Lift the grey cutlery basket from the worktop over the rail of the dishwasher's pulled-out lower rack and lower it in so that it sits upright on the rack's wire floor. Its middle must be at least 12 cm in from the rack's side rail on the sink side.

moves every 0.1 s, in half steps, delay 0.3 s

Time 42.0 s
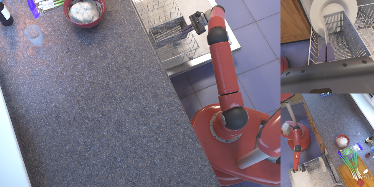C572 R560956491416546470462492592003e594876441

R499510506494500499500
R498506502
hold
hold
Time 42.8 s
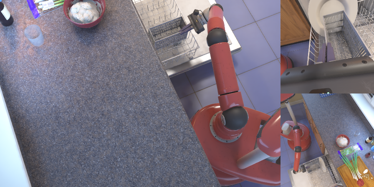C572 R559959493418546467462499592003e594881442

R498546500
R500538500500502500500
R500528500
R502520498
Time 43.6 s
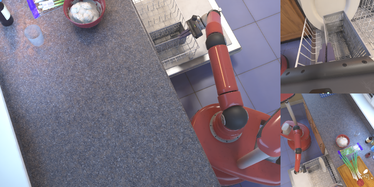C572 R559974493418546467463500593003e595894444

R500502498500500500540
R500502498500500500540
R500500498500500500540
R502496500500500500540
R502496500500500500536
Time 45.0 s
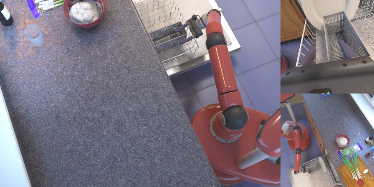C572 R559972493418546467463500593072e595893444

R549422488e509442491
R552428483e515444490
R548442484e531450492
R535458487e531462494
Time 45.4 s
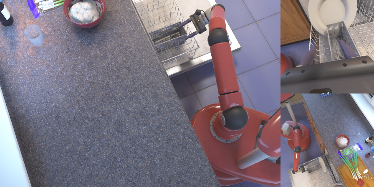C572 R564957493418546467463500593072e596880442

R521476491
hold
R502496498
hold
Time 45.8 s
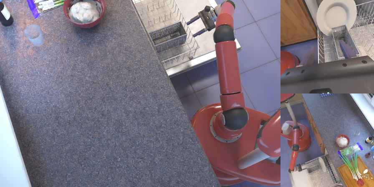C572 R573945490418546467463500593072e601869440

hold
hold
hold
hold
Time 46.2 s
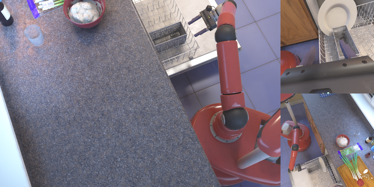C572 R574944489418546467463500593072e601868440

hold
hold
hold
hold
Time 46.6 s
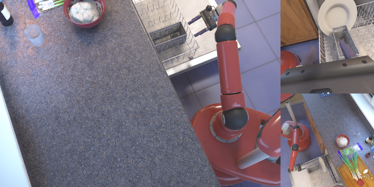C572 R574944490418546467462500593072e601868440

hold
hold
hold
hold
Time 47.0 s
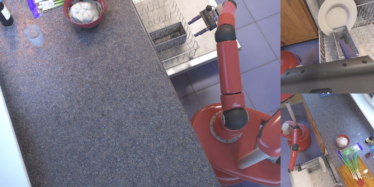C572 R574944490418546467462500593072e601868440

done
